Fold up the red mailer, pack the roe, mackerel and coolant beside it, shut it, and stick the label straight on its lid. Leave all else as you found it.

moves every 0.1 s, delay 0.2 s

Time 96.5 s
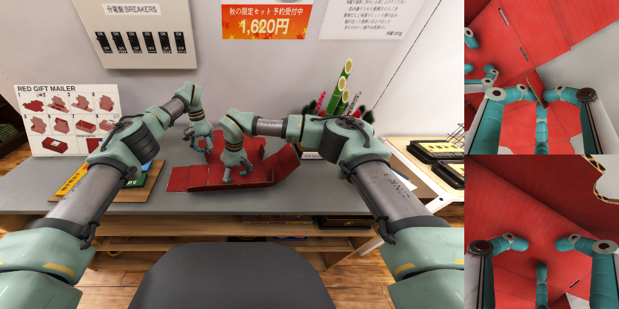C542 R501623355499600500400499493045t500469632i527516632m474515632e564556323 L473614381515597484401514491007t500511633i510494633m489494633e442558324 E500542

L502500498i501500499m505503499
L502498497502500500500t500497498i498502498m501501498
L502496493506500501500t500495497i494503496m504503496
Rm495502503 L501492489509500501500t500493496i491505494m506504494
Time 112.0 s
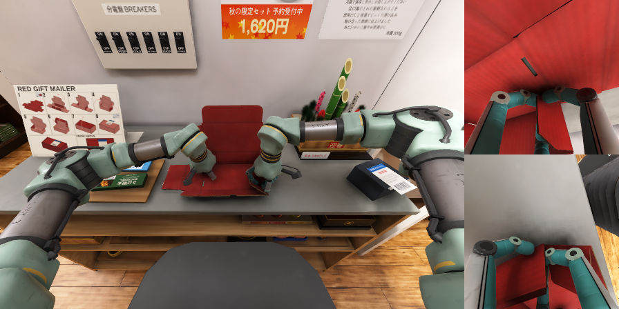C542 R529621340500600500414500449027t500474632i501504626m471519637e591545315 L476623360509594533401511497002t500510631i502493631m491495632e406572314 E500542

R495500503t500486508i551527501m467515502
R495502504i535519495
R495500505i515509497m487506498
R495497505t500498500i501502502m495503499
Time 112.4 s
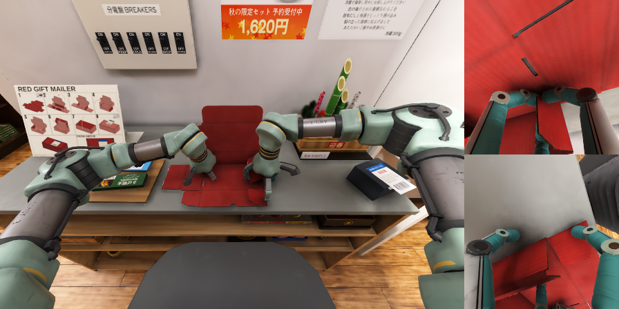C542 R528619342500600500414500449106t500451646i561533642m444531647e591544315 L476623360509594534401511497002t500510631i502493631m491495632e406572314 E500542

R495494504t500480499i484494507m507498500
R494492504t500481500i485494508m512495501
R494491505i485495507m512495501
R494491505m511494500
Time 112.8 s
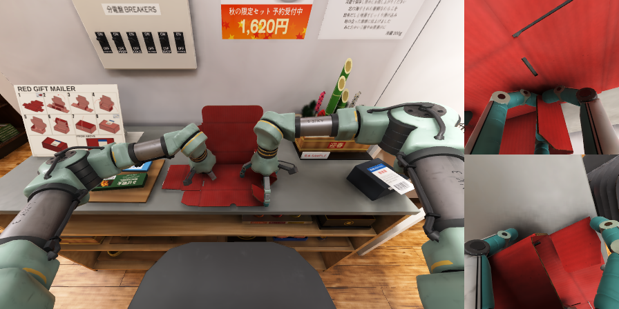C542 R526619343500600499414500449129t500439647i574540641m436536646e588543316 L476623360509594533401511497002t500510631i502493631m491495632e406572314 E500542

R495491506t500498500i491498503m510494500
R495491506t500498500i492498503m510494500
R495491506t500504501i484494505m506497501
R494491506t500518502i469485506m518490499
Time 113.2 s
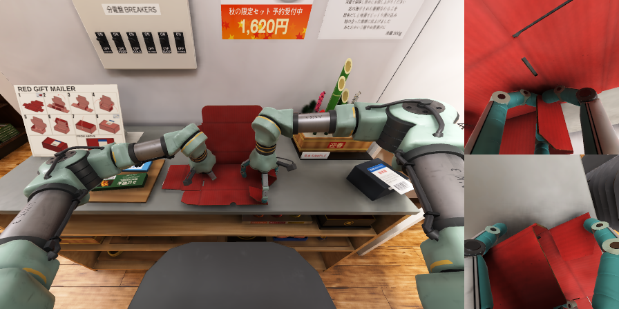C542 R525617344500600499414500449124t500430647i571538643m448530647e587542316 L476623360509594533401511497002t500510631i502493631m491495632e406572314 E500542

R494492507t500529500i454477503m530483494
R494494507t500527499i451476500m530483492
R494495507t500520497i453479493m524486491
R494496507t500518495i459486490
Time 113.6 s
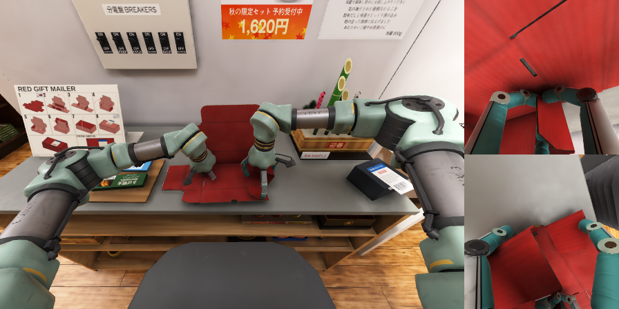C542 R524614345501600499414500449080t500451648i557527648m472516644e586540317 L476623360508594534401510496003t500510631i502492631m491496633e406572314 E500542

R495492506502500503500t500522494i459488489m505496496
R498482499503501511500t500515496i469495494m493503502
R501470493503501516500t500508498i476499497m485506505
R506460492504502515500t500504498i484503498m484506505
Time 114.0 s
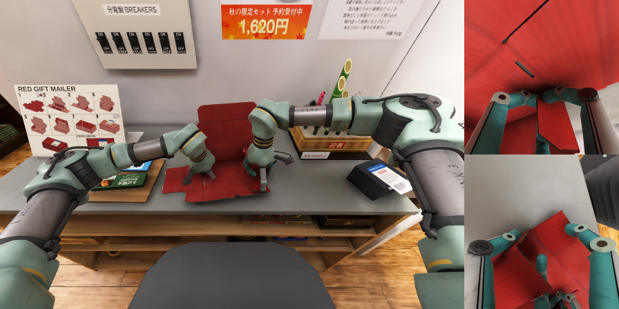C542 R524613346501600497414499449061t500454647i550520647m487508638e584540317 L475623361508594534401510496003t500511631i501492631m490497633e406572314 E500542

R510456494503501509500t500501499i495504500
R515453497t500498500i505502501m495503501
R519451498t500504500i502498501m503500492
R520451499t500497501i505501501m489508504
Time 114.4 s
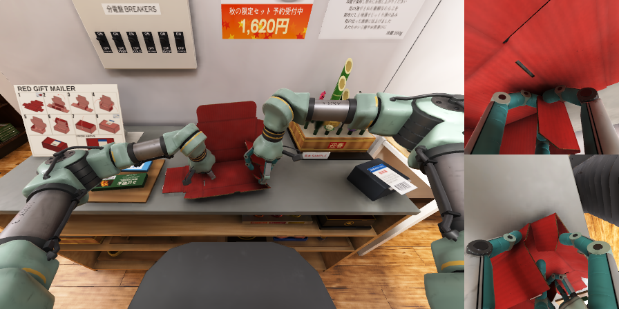C542 R525602344487599499415488449064t500455646i535523646m470515643e596536311 L476623360509594533401510496003t500511630i501492631m490497633e406572313 E500542

R517455500t500495500i506503500m486509504
R511469500t500493500m486509506
R506483500
Ri501501500
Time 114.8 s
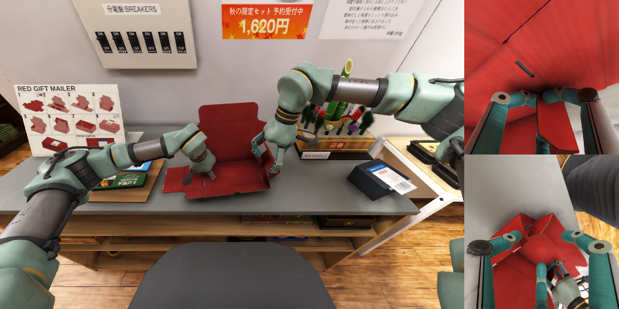C542 R531587344486599500415488449078t500452647i541524647m460522646e599528307 L476623360508594534401510496003t500511630i501492631m490497633e406572314 E500542

hold
hold
R500499499
hold
hold
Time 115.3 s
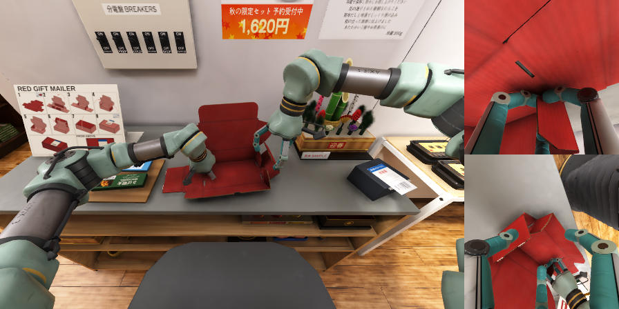C542 R532584344486599500415488449085t500450646i544525646m457525646e600528307 L476623360508594534401510496003t500511630i501492631m490497633e406572314 E500542

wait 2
R505499496501508500500t500494500i505503500m495503500
R509499492502516500500t500492500i507504500m493504500
R512499489503522500500
R513500488503525499500t500497500e516499489
R512500488503525499500
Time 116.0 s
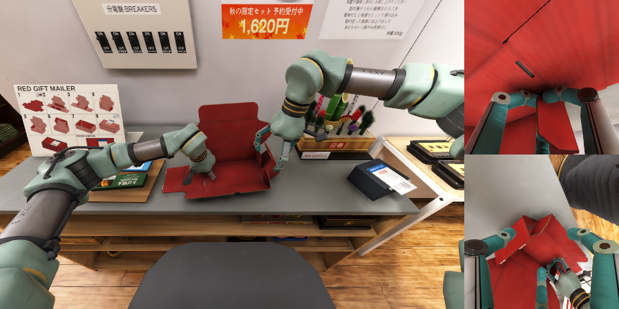C542 R534584342487599503409489460098t500443646i549528646m451528646e603528305 L476623360508594534401510496003t500511630i501492631m490497633e406572313 E500542

R512500488503526499500
R511500488503525499500
R511500489503526499500
R510501489503525499500
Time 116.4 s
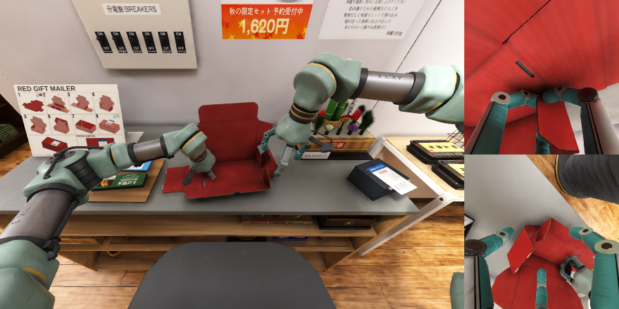C542 R537585339489599509402491483100t500442646i550529646m450529646e606527302 L476623360508594534401510496003t500511630i501492631m490497633e406571314 E500542

R509502490503526499500
R508502489503526499500
R507502490503526499500
R507503490503525499500
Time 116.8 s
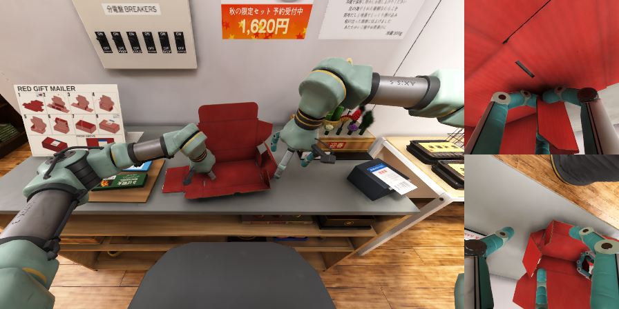C542 R540585336493599515401492510100t500442646i550529646m450529646e609528300 L476623360508594534401510496003t500511630i501492631m490497633e406572314 E500542

R506503490503525499500
R505504490503525499500
R504504490503526499500
R503504491504525499500e495523511 L501511497
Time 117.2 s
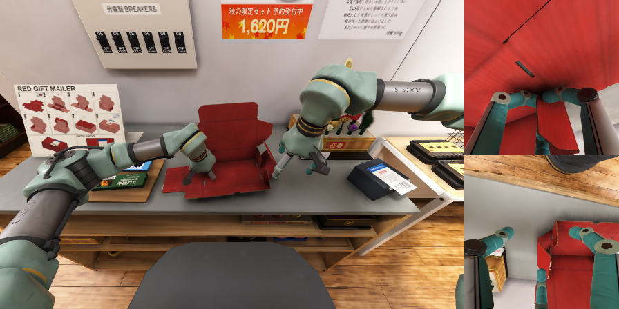C542 R543586333499598519407492536100t500442646i550529646m450529646e610528299 L476623360508594534401510496003t500511630i501492631m490497633e406572314 E500542

R503505491504525499500e494544517 L501512497
R502508491503523499500e493558520 L501513497
R502513491502521499500e492559518 L501514497
R501530491501514500500e493559512 L501515497
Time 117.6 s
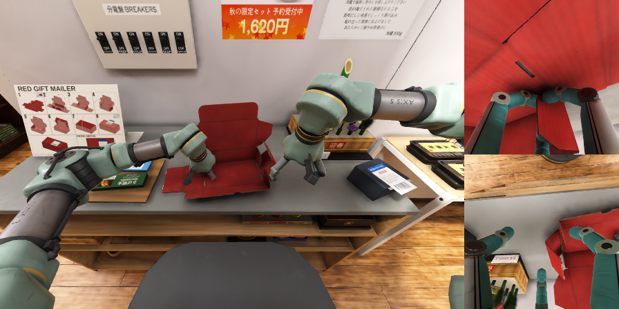C542 R544588330507597523422491562100t500442646i550529646m450529646e608538303 L476623360508594534401510496003t500511630i501492631m490497633e406572314 E500542

R501546493501508500500e496561506 Le503511499
R501556496e500559500
R500555500e498552498
R499546504501500500500e500541496
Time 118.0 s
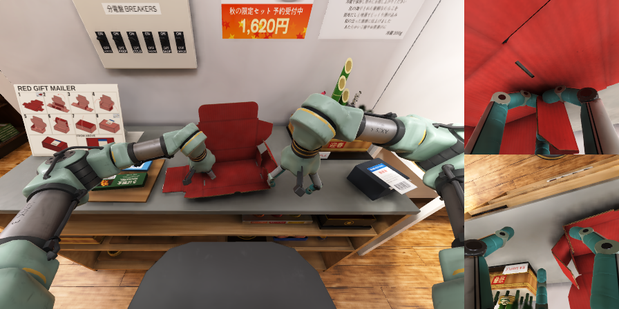C542 R545597328510597523430490571100t500442646i550529646m450529646e607551307 L476623360509594534401510496003t500511630i501492631m490496633e406572314 E500542

R499535508502500500500e500531496
R498518513503499501500
R498504518504499502500
R497492520504498501500
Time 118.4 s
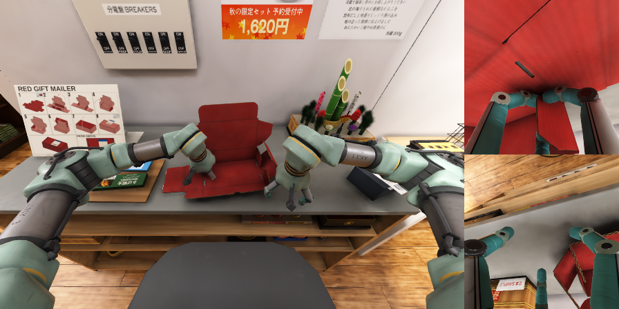C542 R544612330510597524431489571100t500442646i550529646m450529646e607566306 L476623360509594534401510496003t500511630i501492631m490496633e406572314 E500542

R497487520506496500500
R496485521507491499500
R496485523509487500500
R495487525510483501500i499501500
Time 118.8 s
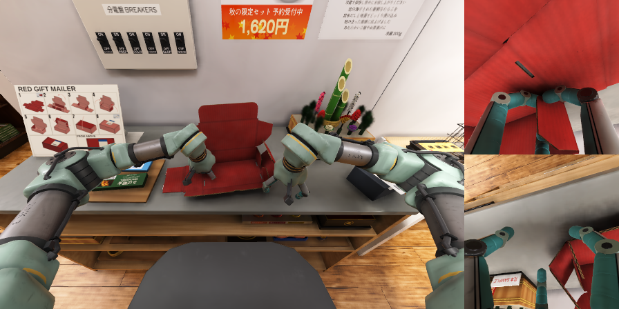C542 R544610336508595529429485569100t500442646i551528646m450529646e606567306 L476623360509594534401510496003t500511630i501492631m490496633e406572314 E500542

R495489526511480502500
R495491526510479502500i498502500
R495493525509479501500
R496495519506485501500i498502501
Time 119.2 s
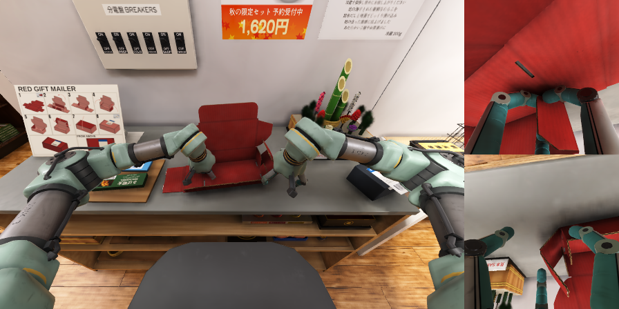C542 R542606344501592539418478553100t500442646i551528646m450529646e608566305 L476623361509594534401510496003t500511630i501492631m490496633e406572314 E500542

Ri498503501
hold
R500500501501499500500i497503500
hold
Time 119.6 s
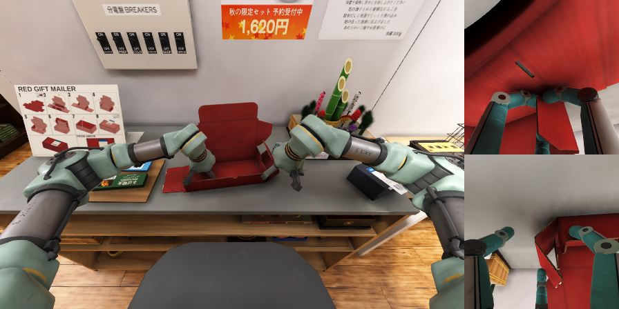C542 R540605349493589544411475537100t500442646i551528647m450529646e610567303 L475623361509594534401510496003t500511630i501492631m490496633e406572314 E500542

hold
R498499503501496500500
R497499506501491501500
R496499508502487501500
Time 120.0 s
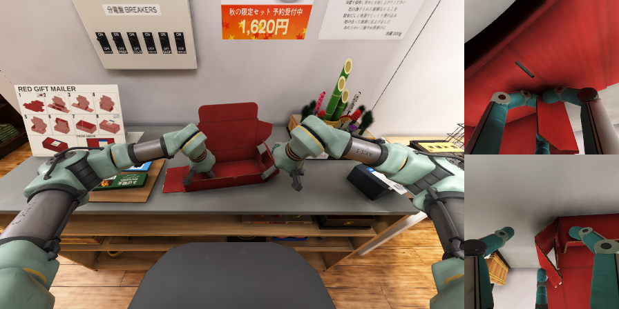C542 R541605349493589545410475536100t500442646i550529647m450529646e610567303 L476623361509594534401510496003t500511630i501492631m490496633e406572314 E500542

R496499509502485501500
R496499508502485501500
R496499507501485501500
R496500506501485502500
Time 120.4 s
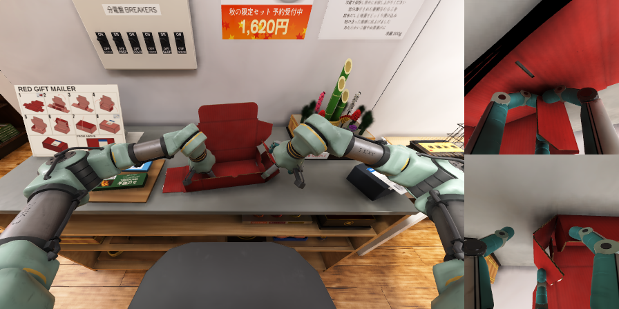C542 R539605352485588545406474521100t500442646i550529647m450529646e611569301 L475623361508594534401510496003t500511630i501492631m490496633e406572314 E500542

R495500506501485502500
R494500506501482502500
R493500507500480502500
R492500507499478501500
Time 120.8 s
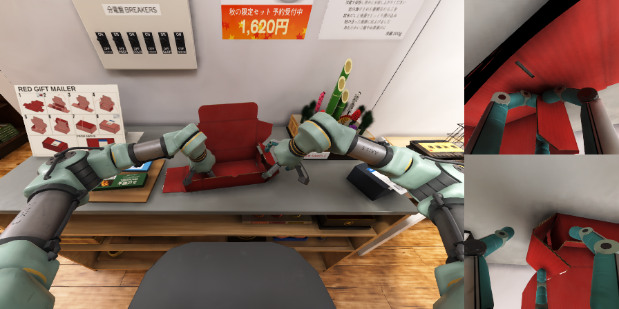C542 R538605354476587542404472505100t500442646i550529647m450529646e613570300 L475623361508594534401510496003t500511630i501492631m490496633e406572314 E500542

R491500508497478500500
R490501507496478500500
R490501507495478500500
R490502506494480499500
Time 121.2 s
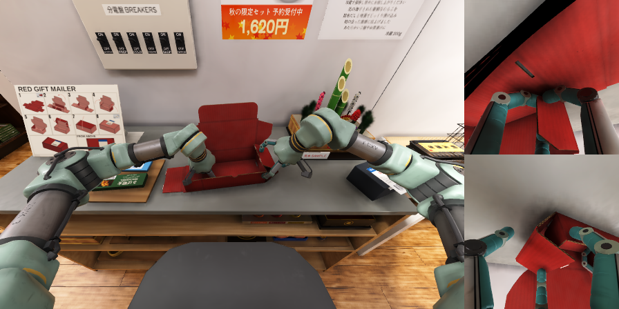C542 R535605356468588535405471485100t500442646i551529647m450529646e613571300 L475623361508594534401510496003t500511630i501492631m490496633e406572314 E500542

R490502505493483498500
R490502504493486498500i497501500
R492502503493489497500
R494501502m500500501
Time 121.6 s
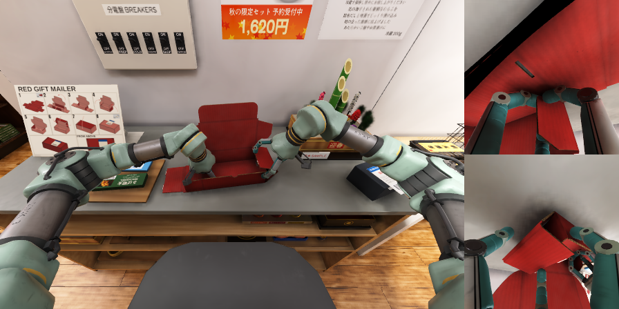C542 R532606357463590521410471467101t500442646i551530647m450529646e609569303 L475623360508594534401510496003t500511630i501492631m490496633e406572314 E500542

Ri496500500
hold
hold
Ri496499500m500500499
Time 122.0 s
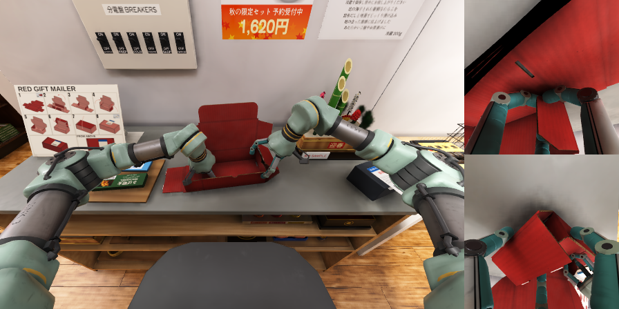C542 R530607357463592514413471461101t500442646i551530646m450529647e606567306 L476623360509594534401510496003t500511630i501492631m490496633e406572314 E500542

hold
R500499500502500503500
R501499499506500509500
R503498498509500514500
R504497498512501517500
R505497497512502518500
R505497497513502519500i496499500
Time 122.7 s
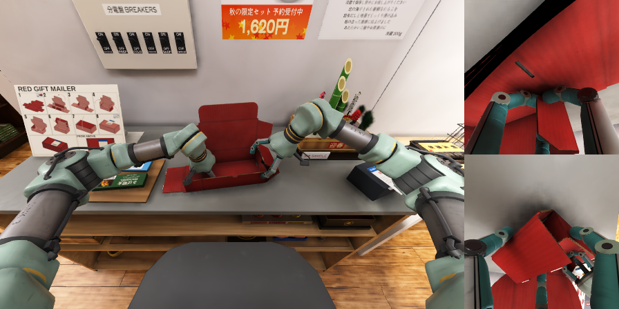C542 R531606357455587519416466459100t500442646i550529646m450529646e610572301 L476623360509594534401510496003t500511630i501492631m490496633e406572314 E500542

R505497497513503519500i496499501
R505497497513503519500e521527466 L501515497
R505498497511503516500
R503498498
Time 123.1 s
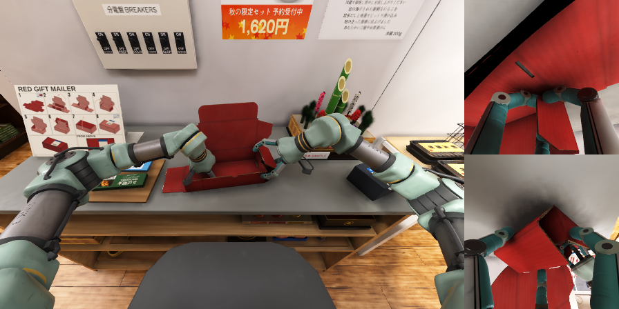C542 R532605356440573531423456455100t500442646i550530646m450529646e618582291 L475623360509594534401510496003t500511630i501492631m490496633e406572314 E500542

hold
Ri496498500
hold
hold
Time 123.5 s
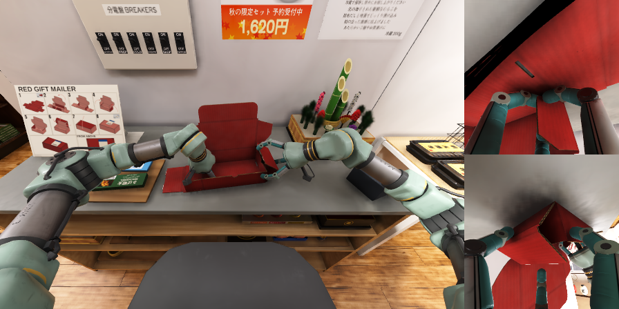C542 R532604356433564538427451453100t500442646i550530647m450529646e620585286 L475623361509594534401510496003t500511630i501492631m490496633e406572314 E500542

R499500499502498504500t500508500i499500500m508495500
R499501498504496507500t500512500i501500500m511494500
R498501497505495506500m511494500
R496500496505495503500t500495500m511494495
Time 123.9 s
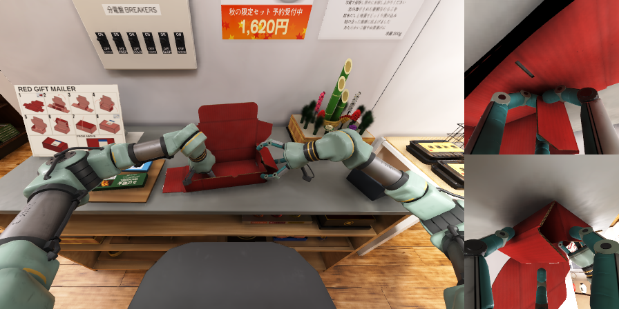C542 R532604356431562538428450452096t500445646i551529647m453527646e620585286 L475623361509594534401510496003t500511630i501492631m490496633e406572314 E500542

R495499496504496500500m510494491
R494500496503496498500t500506499i491496500m505497500
R495500496503496497500t500517498i483491499m508496502
R495500497503496497500t500522497i476488498m511493502
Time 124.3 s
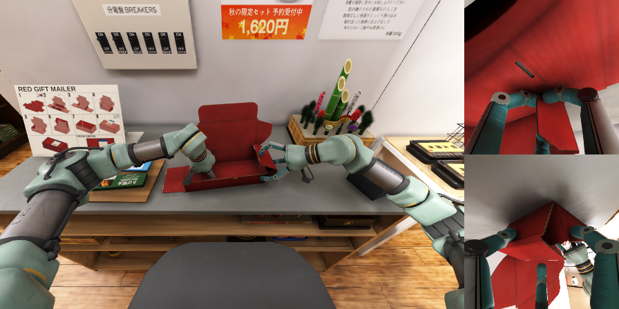C542 R531604355427558537433450446087t500444647i553529647m467519640e621587284 L475623361508594534401510496003t500511630i501492631m490496633e406572314 E500542

R495500497502496497500t500514498i479489498m512493499
R495500497502496497500t500514496i479488496m513492491
R495500497501496497500t500509495i487492497m507496491
R494501498501496497500t500502496i497498499m498501495
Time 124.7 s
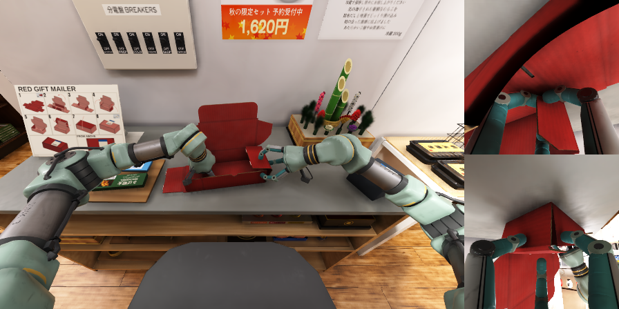C542 R530605353428559535434454441048t500466644i534519646m479512641e621587285 L475623361509594534401510496003t500511630i501492631m490496633e406572314 E500542

R493502499501496496500t500499496i498499498m496502493
R492503499500495496500t500501492m497502495
R491504498499495496500
R491504498498495497500i499501500m499501500
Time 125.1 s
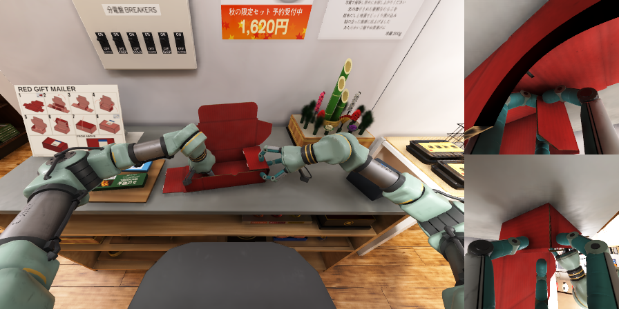C542 R528606353428561533435457438044t500469639i531517644m480511633e620586286 L475623361508594534401510496003t500511630i501492631m490496633e406572314 E500542

R493504498499496498500t500500498i500501500m498501501
Ri501502500m497501501
Ri502501501m497502501
R497501499t500501500i503501501
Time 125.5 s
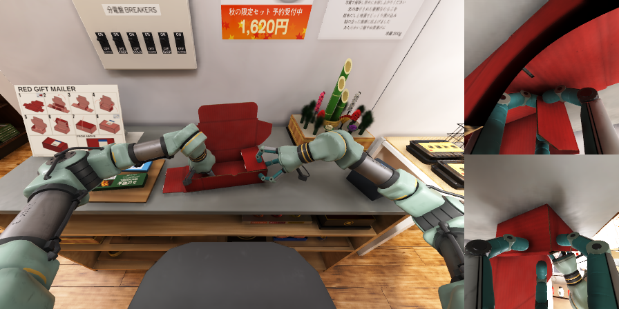C542 R526607352429564529436458435046t500468633i531518643m478512631e618585289 L475623361508594534401510496003t500511630i501492631m490496633e406572314 E500542

Rt500500501i502501501
Ri502501500m499501500
Ri501500500m499501500
hold
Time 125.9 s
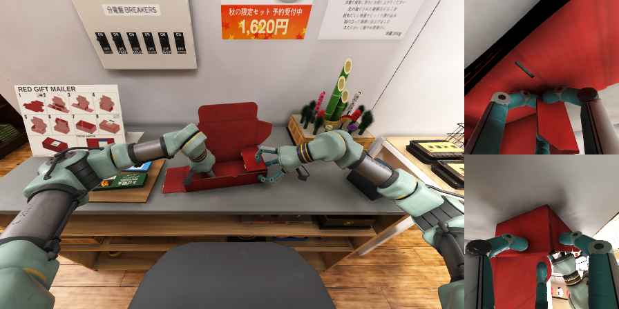C542 R526607352429564529437459435051t500468633i535520644m476514632e618585289 L475623361508594534401510496003t500511630i501492631m490496633e406572314 E500542

hold
R497502502494502497500
R497504503490503494500i499500500m499500500
R495508503489503488500
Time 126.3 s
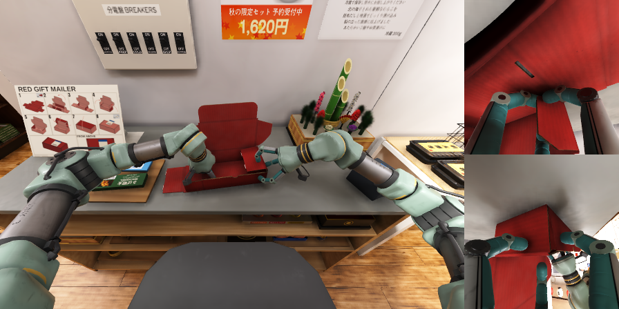C542 R526607352429564529437459435052t500468633i536521644m475515632e618585289 L475623361508594534401510496003t500511630i501492631m490496633e406572314 E500542

R494512502492501484500
R494515501494499480500
R496517500495497480500
R497514500496497485500i499498500
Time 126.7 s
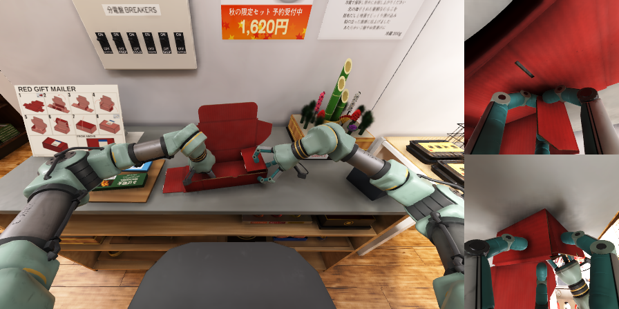C542 R526609353438575523430460441054t500467634i537522644m475515632e615582294 L475623361508594534401510496003t500511630i501492631m490496633e406572314 E500542

hold
hold
hold
hold
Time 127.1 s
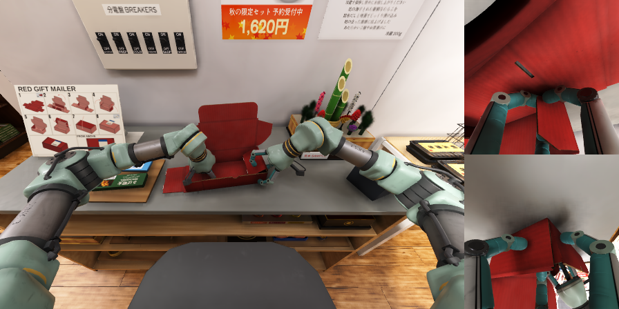C542 R526613353449584519426469440054t500467634i536521644m474515632e610577300 L476623361509594534401510496003t500511630i501492631m490496633e406572314 E500542

R498504498497498491500t500502499i494496499m505498498
R498507498495497482500t500503499i491495498m507497497
R498508497493496474500
R500507497492496472500
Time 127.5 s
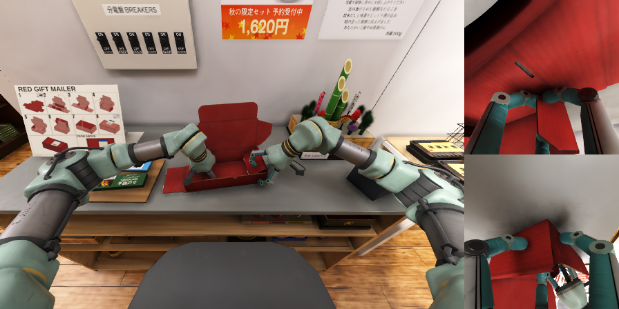C542 R526614353452586518426471440052t500467634i534520644m475515631e610577301 L475623361508594534401510496003t500511630i501492631m490496633e406572314 E500542

R502506496491496473500t500504499i496495499m504497498
R504505496491497476500i496495499m504497498
R505505495491498481500t500504499i496495499m505496498
R505505495491499486500t500504499m506496497
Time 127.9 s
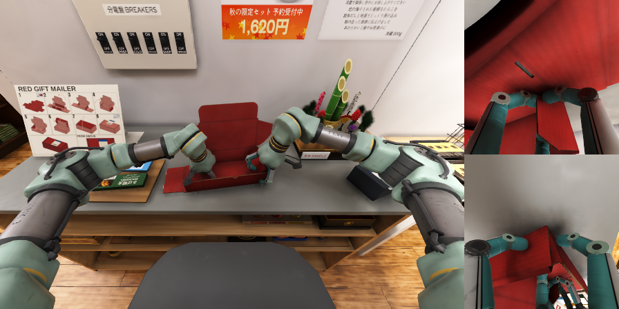C542 R527616351481598507422489438043t500469633i529516643m479513629e598564311 L476623360509594534401511496003t500511630i501492631m490496633e406572314 E500542

R506506495i496497498m507495497
R507507495495500497500t500503499i495498498m508495496
R508508494497500502500i495498498
R509510494498500504500t500503499i495498498m509495495
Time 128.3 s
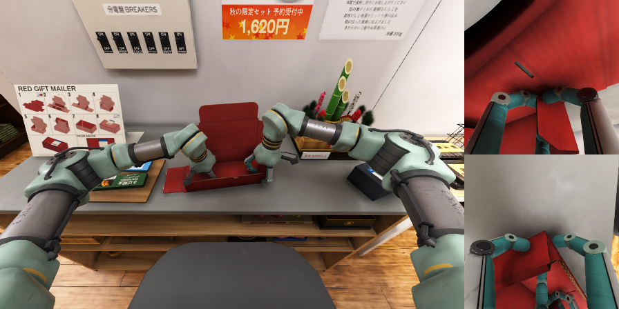C542 R528617350492600500422494437038t500472633i525513641m479512628e593560314 L476623360509594534401511496003t500510630i501492631m490496633e406572314 E500542

R509511494498501506500
R509511493498501506500m509494496
R510511493498501505500t500501500i499500500
R510511492498501504500
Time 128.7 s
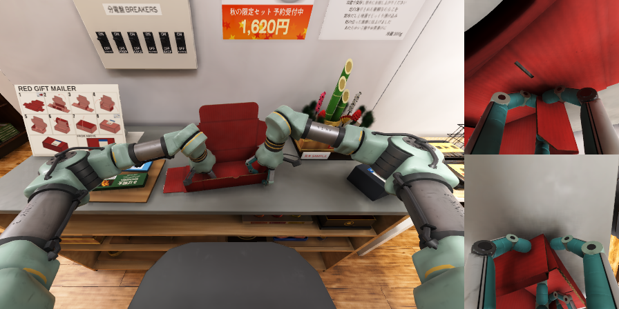C542 R529618349486599499423489437034t500474632i520512639m479514627e597563313 L476623360509594534401511496004t500510630i501491631m490496633e407572314 E500542

R510510494498501503500t500503497i500500501m507494500
R508509496498501503500
R507508497t500502498
hold
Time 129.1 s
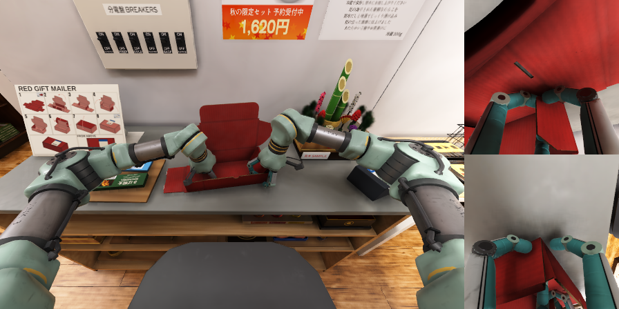C542 R530619348482598498424485437034t500476631i520512640m478516629e599565311 L476623360509594534401511496004t500510630i501491631m490496633e407572314 E500542

Rm509491497
Rm509491496
hold
Rt500500501
Rt500504499i492495496m515487492
R506506498t500507496i487492492m518485488
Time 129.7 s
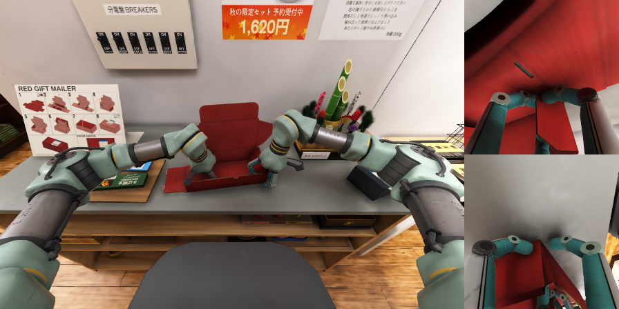C542 R530620347480598498424483437034t500476630i520512640m477517630e600566310 L476623361509594534401511496004t500510630i501491631m490496633e407572314 E500542

Ri487493493m519485488
R506506497499501498500t500518494i489494481m527480484
R505505497499501496500m527480484
R505506497500501494500i492495484
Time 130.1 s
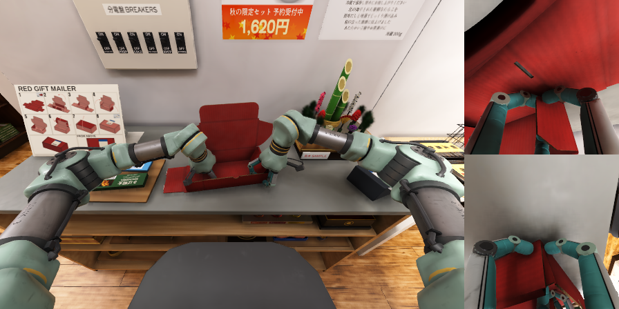C542 R530620347480598498424483437027t500477629i512507636m478517630e600566310 L476623360509594534401511496004t500510630i501491631m490496633e407572314 E500542

Rt500515492i493495490m526479481
R503507497499500496500t500515491i494496493
Ri494496495m525478480
hold
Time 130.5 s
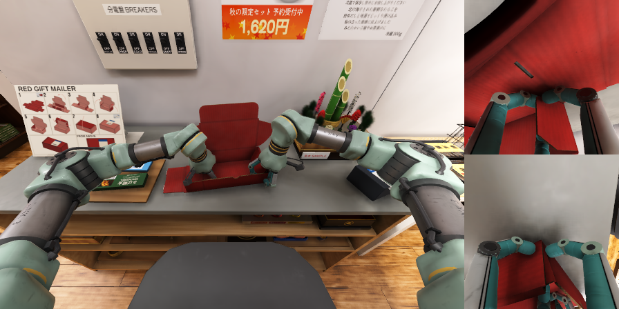C542 R530620348484599500423488438025t500480632i513508629m480518632e599565311 L476623360509594534401511496004t500510630i501491631m490496633e406572314 E500542

hold
R500506500t500513492i498499499m523480483
R498505503498500498500t500511493i501501501m521481485
R497506503t500510494i503503502m519481487
R497508503499499497500t500509494i503503501m518482487
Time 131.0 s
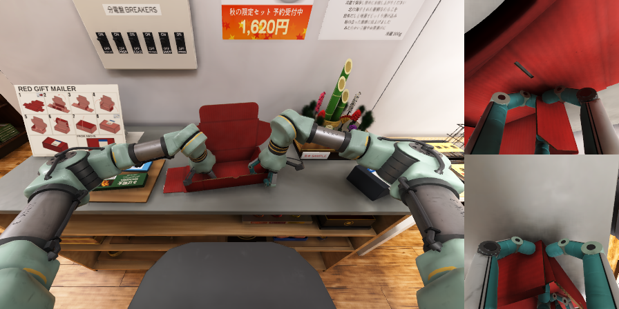C542 R530620348485599499422488438026t500480632i514508630m480518632e598564312 L476623361509594534401511496004t500510630i501491631m490496633e406572314 E500542

R498508502499499499500t500508494m516482488
R499508502499499501500t500507496i500499497m515483491
R499507502499499504500m513484492
R500506502499499505500i500499498m512484493
